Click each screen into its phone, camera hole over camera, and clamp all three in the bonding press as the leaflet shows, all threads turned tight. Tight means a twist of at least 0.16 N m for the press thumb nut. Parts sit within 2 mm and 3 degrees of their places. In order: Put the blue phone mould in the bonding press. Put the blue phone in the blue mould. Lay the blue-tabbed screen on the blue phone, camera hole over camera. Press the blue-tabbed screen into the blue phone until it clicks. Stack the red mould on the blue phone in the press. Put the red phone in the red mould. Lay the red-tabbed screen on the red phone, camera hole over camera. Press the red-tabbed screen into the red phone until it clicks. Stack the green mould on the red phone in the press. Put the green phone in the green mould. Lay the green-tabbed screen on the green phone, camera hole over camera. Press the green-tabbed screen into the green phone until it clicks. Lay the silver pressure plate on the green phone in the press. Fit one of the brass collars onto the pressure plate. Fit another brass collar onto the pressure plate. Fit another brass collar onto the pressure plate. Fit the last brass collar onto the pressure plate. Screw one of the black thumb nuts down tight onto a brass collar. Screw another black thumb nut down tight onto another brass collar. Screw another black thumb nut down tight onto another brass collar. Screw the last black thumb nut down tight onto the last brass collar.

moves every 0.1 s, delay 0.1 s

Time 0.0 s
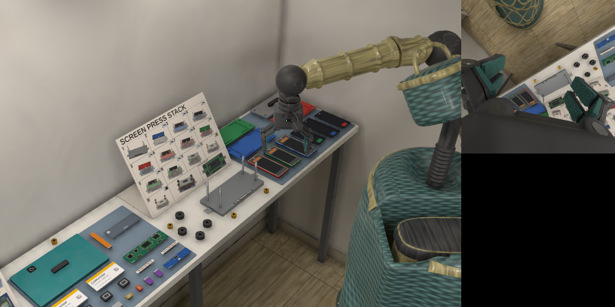C536 R544741590500600500400500502112e660677626

hold
B500500502
B500500509
B500500518
B500500527
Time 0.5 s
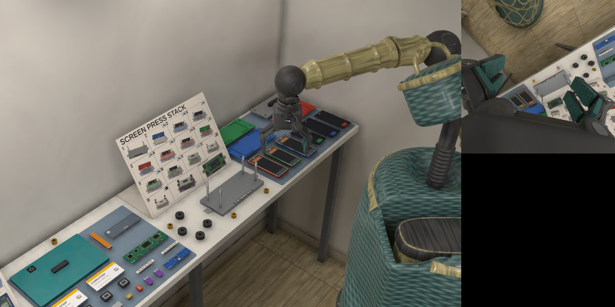C536 R543740588500600500400500500112e658677626

R499500499 B500500536
R499500499 B500500544
B500500551
B500500558
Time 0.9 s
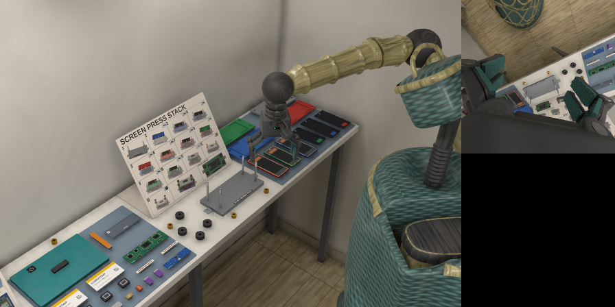C536 R533741578500600500401500488112e645677629

B500500565
R499500499 B500500570
B500500574
B500500578
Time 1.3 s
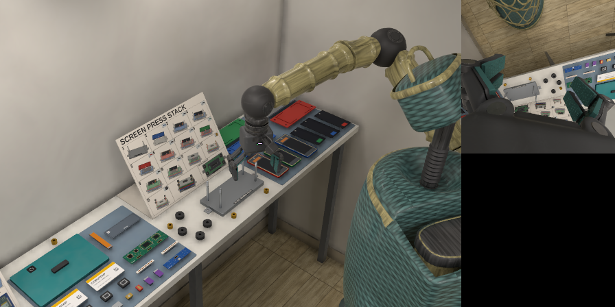C536 R517741555500600500406500466112e612677629

B500500580
B500500581
B500500582
B500500582
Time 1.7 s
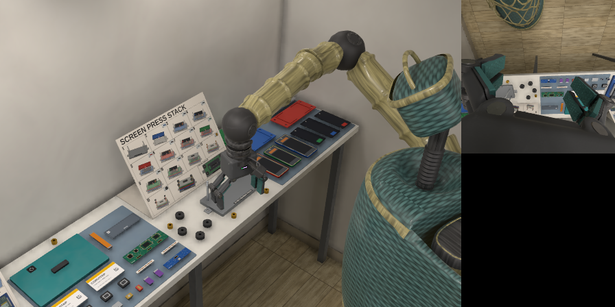C536 R506741527500600500417500444112e580677622

B500500579
B500500577
B500500573
B500500568
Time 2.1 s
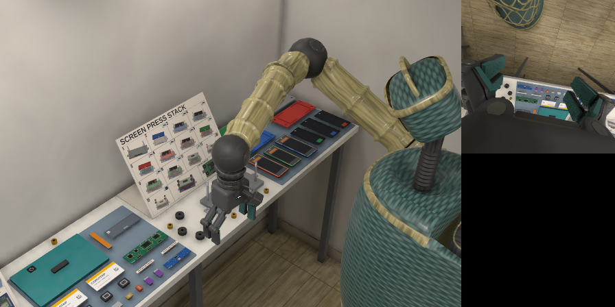C536 R502741498500600500432500426112e552677608

B500500563
B500500557
B500500550
B500500542
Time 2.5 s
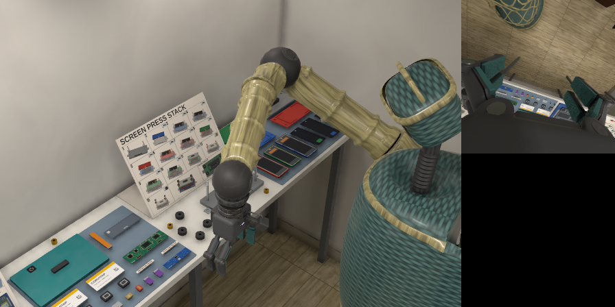C536 R504741477500600500446500416112e534677594

R500500501 B500500533
B500500524
B500500516
R500499501
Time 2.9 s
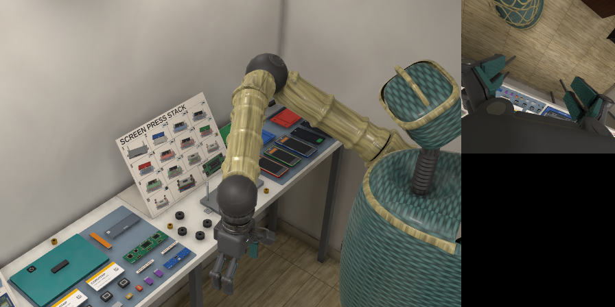C536 R506741468500600500453500412112e527677587

B507500501
R501500501 B520500500
B533500500
B544500499
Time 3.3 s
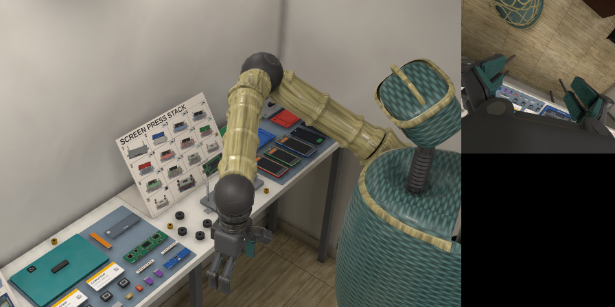C536 R500741471499600500453500412112e519676590

B552500499
B555500499
B554500499
B548500500
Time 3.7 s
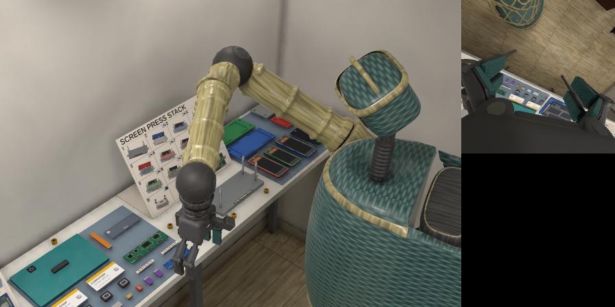C536 R479741482500600500453500412112e499677601

B537500500
B523500500
B510500498
B502500490
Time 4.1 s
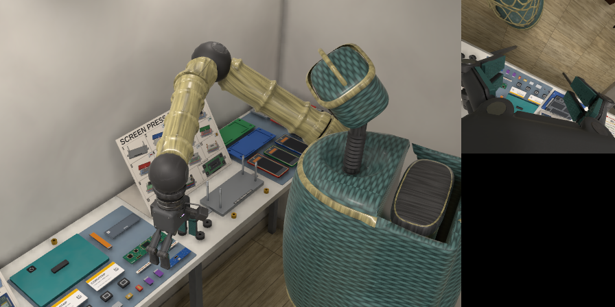C536 R469741488500600500453500412112e490677606

B500500477
R500499502 B500500463
B499500450
B499500440
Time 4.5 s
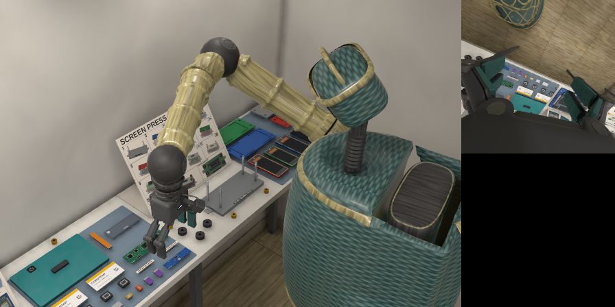C536 R467741498500600500446500416112e496677613

B499500433
R500500500 B500500428
B500500426
R500500501 B500500428
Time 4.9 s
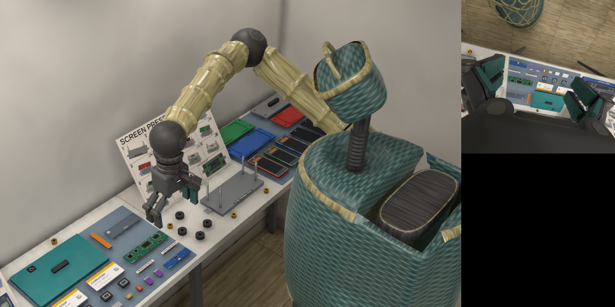C536 R466741523500600500430500429112e516677629

B500500434
B500500442
B500500451
R499500499 B500500464
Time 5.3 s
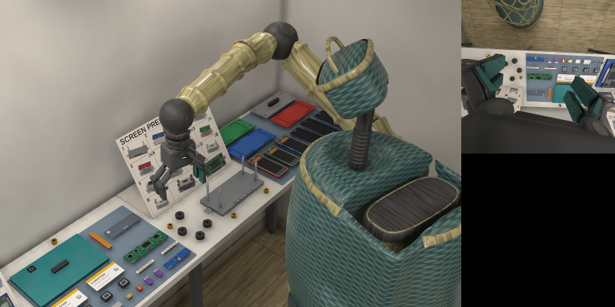C536 R469740546500600500418500443112e540677641

B500500478
R499500498
hold
hold
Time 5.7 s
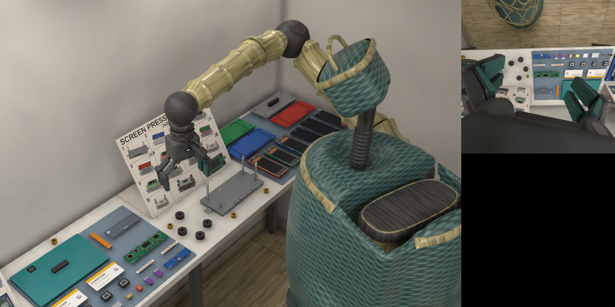C536 R471741552500600500415500448112e550677644

hold
hold
R502502504500502500486
R505506510500505500500
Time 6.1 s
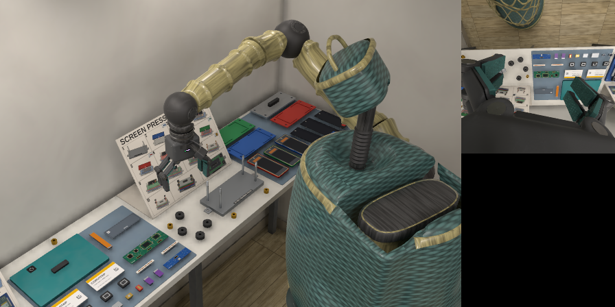C536 R471741553500600500414500449112e550677645

R510512521500509500500
R514517530500512500500
R518521538500516500500
R520523542500518500500
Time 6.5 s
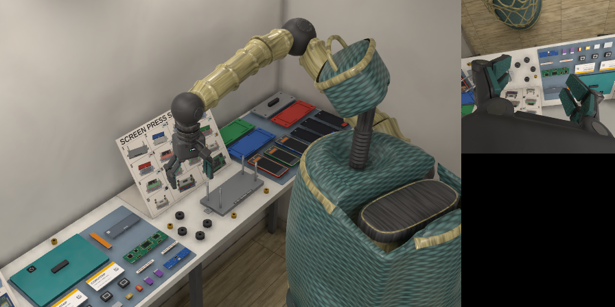C536 R477748565499600500406499465098e559678653

R521524544500519500500
R521525545500519499500
R522526546500520499500
R521525545500520500500
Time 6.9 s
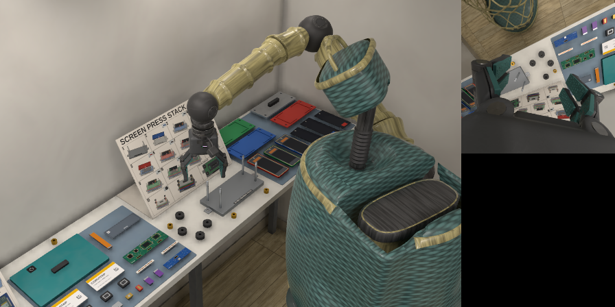C536 R485757582500600500401500490098e570680662

R521525545501519500500
R522525544501519499500
R521525544500519499500
R521525544500519500500
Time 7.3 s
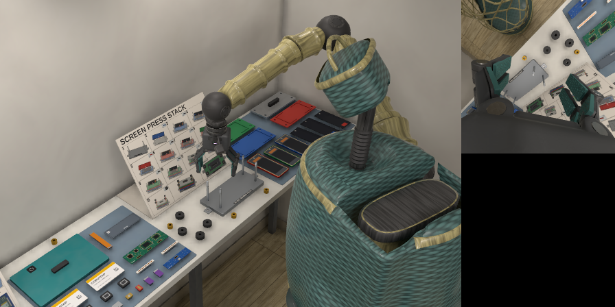C536 R494769602500600500402500520098e587684671

R521525545501519500500
R521524544501519500500
R520524543501519500500
R519523541500518500500
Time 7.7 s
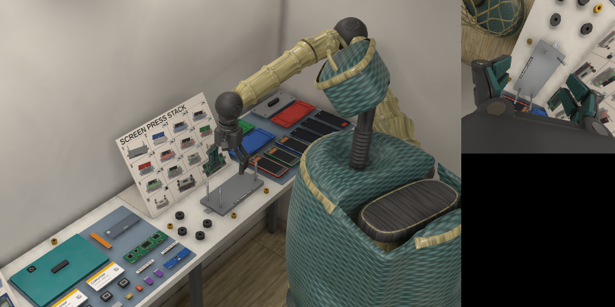C536 R504781623500600500414500550098e606690679

R516519534500515499500
R513514526501511499500e520510507
R507508515501507500500e512507504
R503504507
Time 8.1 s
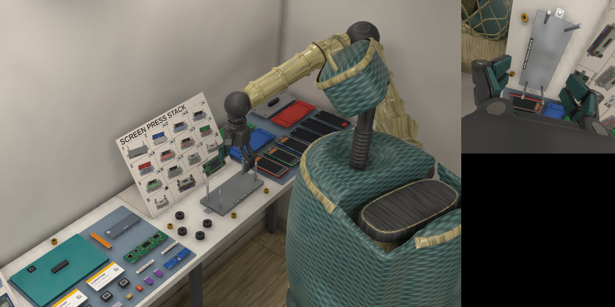C536 R510788635500600500424500565098e615694682

R501502502501501500500
hold
hold
R500499500
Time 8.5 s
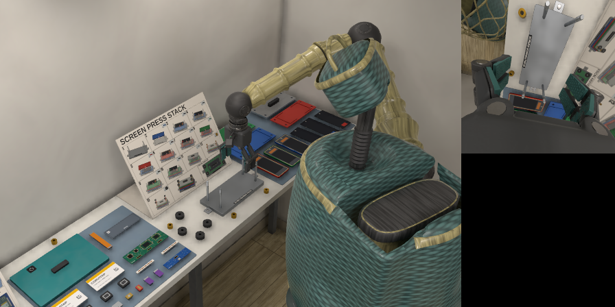C536 R510788636500600500424500566098e616694682

hold
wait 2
R500501505
R502502513
R505504526
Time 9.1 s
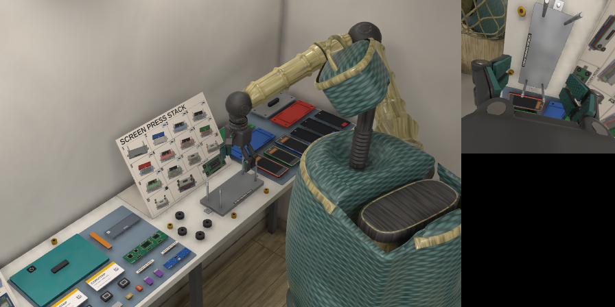C536 R511788638500600500424500565098e617694682

R508505537
R510506545
R511507550
R511507552500500500500
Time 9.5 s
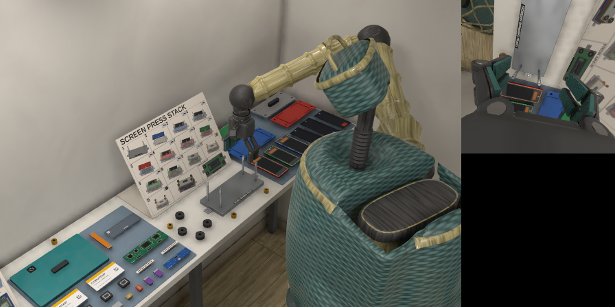C536 R515791657500600500424500565098e627699684

R511507552
R510507551
R510507551e516513503
R511507551e514513503
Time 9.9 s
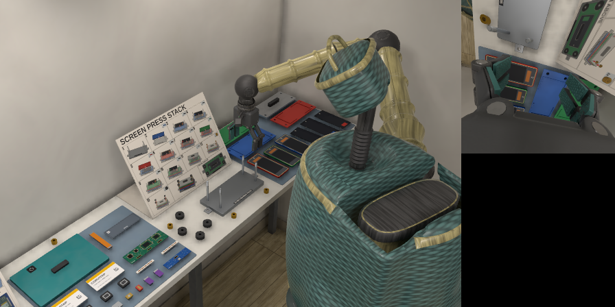C536 R519794677500600499424500565098e634702685

R511508551e511511502
R510511549e507511502
R509515545e504513503
R507520536e502513503
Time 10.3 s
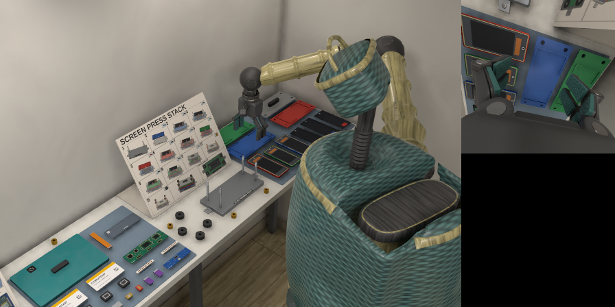C536 R523798699500600499424500565098e639708686

R505525524e499514503
R502528513e497514503
R500527506e495513503
R500519502
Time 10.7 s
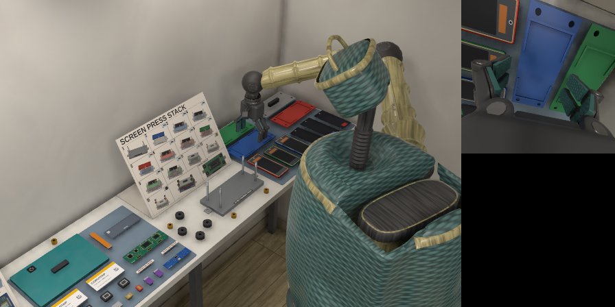C536 R525811709500600500424500565098e638716688

R500509500
R500503499500500500500
hold
hold
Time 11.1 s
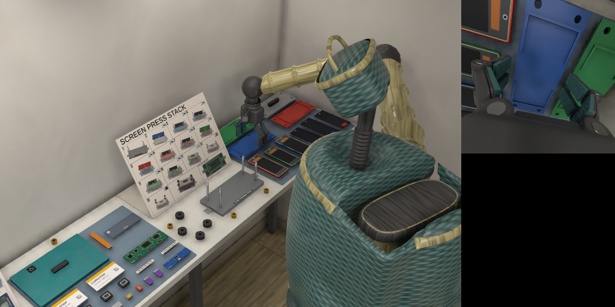C536 R526813709500600500424500565098e638717688

R499499499
R499499499
hold
R500500500
hold
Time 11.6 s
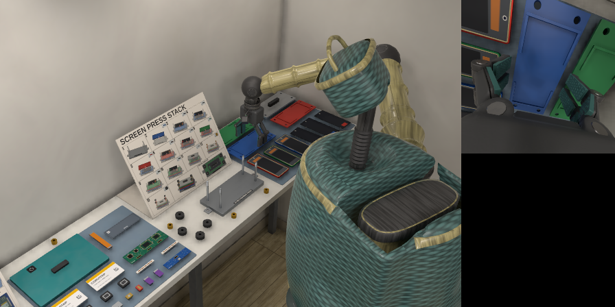C536 R525813709500600500424500565098e638717688

hold
hold
R500504499
R499509499
R499511499501500500500
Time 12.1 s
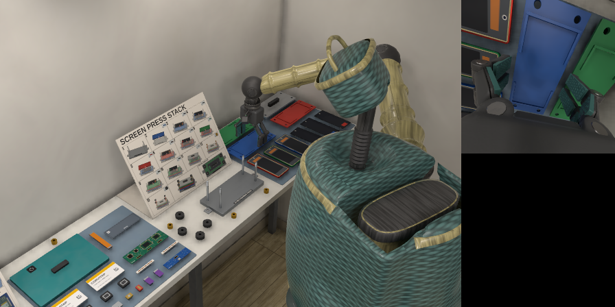C536 R525814709500600500424500565098e637718688

R500510499
R500507499
R500505499
hold
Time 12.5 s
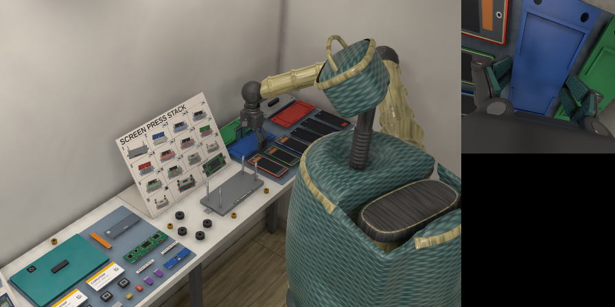C536 R525818709500600500424500565098e637719689

hold
R500499500500500500482
hold
hold
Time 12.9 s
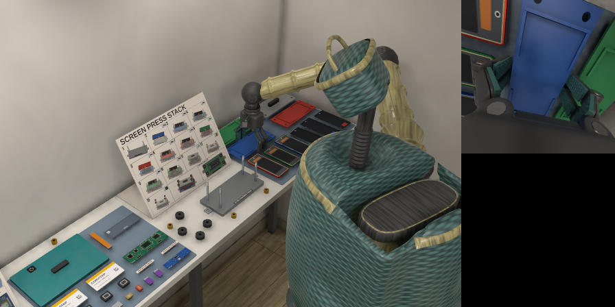C536 R525819709500600500424500565091e637719689

hold
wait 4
R499494500
R499485500
R500471499
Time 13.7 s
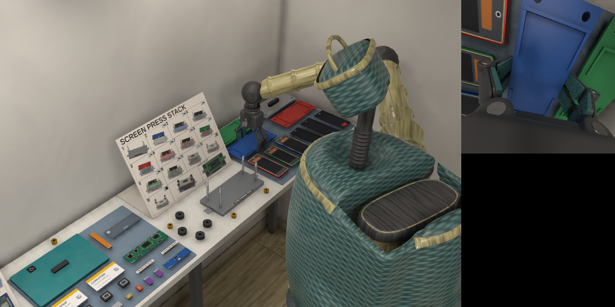C536 R525817709500600500424500565091e637719689

R500459499
R499451499
R498448497
R497454490
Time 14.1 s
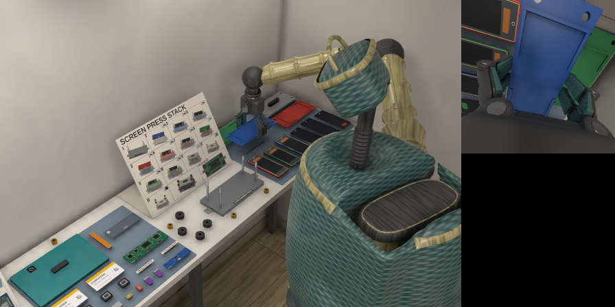C536 R525799709499600501424499565091e640711687

R495463480e501485496
R491476467
R487488458
R486498451
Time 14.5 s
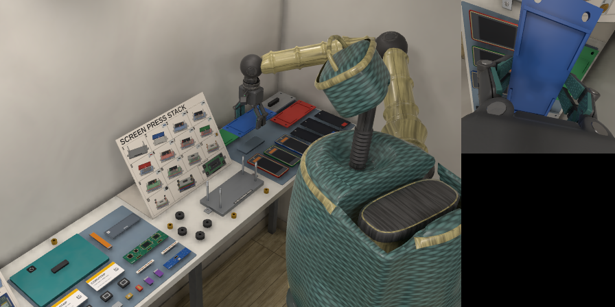C536 R522786695500600501424499565091e639702685

R486502449
R486504448
R486504448499499500500
R485505448
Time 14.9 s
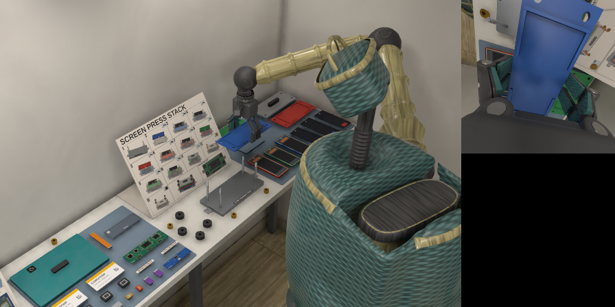C536 R516787673500600501424500565091e632699684

R485505448
R485504448e474497499
R486504448
R487505451
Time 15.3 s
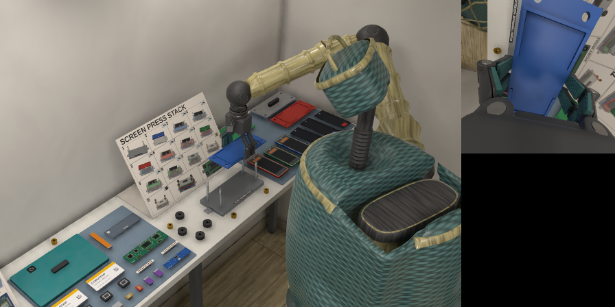C536 R510789653500600501424500565091e623697684

R488505457
R491509469
R495513482
R498512492
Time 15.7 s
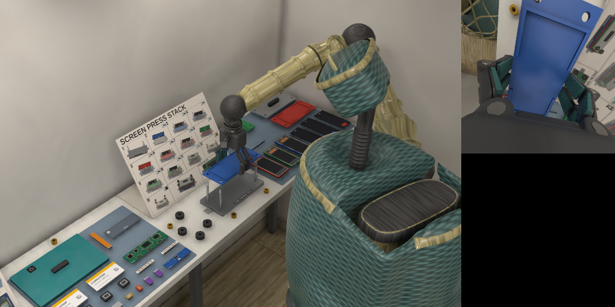C536 R506794637500600500424500565091e610696682

R499508497
hold
hold
hold
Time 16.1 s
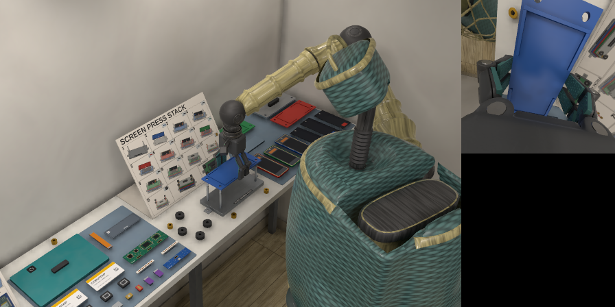C536 R506796636500600500424500565091e609697682

hold
R501500500
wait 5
R500500500
R500502500
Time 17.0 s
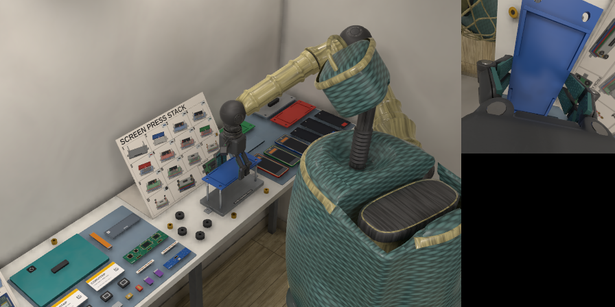C536 R506796636500600500424500565091e609697683

R499503499
R499504499
R500505500
R500503500500500501500
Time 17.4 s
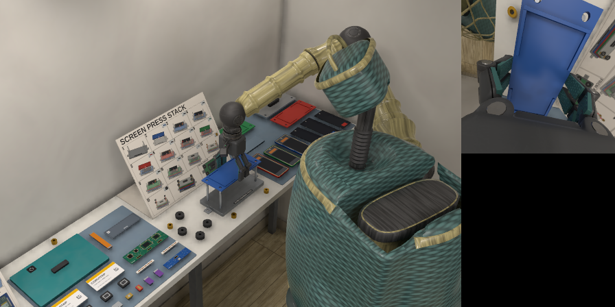C536 R506798636500600500424500565091e608698683

hold
hold
hold
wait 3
R501503500
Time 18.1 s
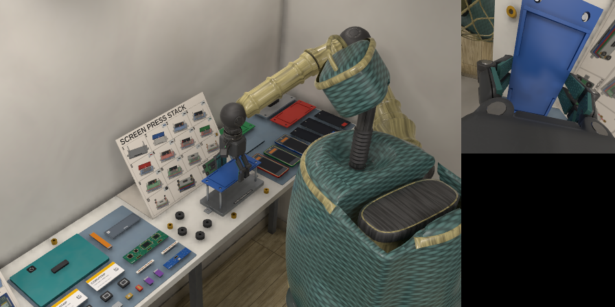C536 R506798636499600500424499565091e609699683

R501508499
R501515499
R500520500
R500524500
